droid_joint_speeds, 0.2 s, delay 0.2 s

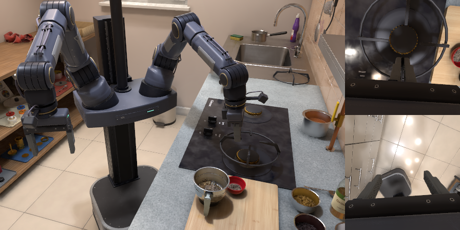R joints -3 35 -31 67 -2 74 -1, 534 -399 161, 0 0 -100, -35 -93 0, 90. L joints -24 59 -35 54 3 67 48, 654 175 97, 12 12 -99, 71 -70 0, 6. Torso joints 564. Base. Camera 1273 -422 652, -76 42 -49, 48 88 1

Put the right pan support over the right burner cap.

[0.00, 0.00, 0.00, 0.00, 0.00, 0.00, 0.00, 0.18, 0.03, 0.08, 0.02, 0.06, 0.01, -0.15, 0.01, 1.00, 0.000, 0.000, 0.000, 0.00]
